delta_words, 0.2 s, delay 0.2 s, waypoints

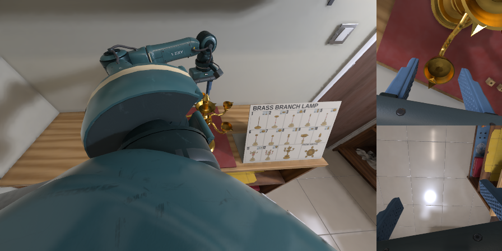R 322 129 -127, 0 100 0, -32 0 95, 110. L 62 348 505, 0 100 -1, -94 0 -35, 58. Base. Head 72 49. Camera 618, 0 75 66, 100 0 0

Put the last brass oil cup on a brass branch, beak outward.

R right 0 L left 2 up 22 away 36 cw 1 open 22 B500500501 E498499
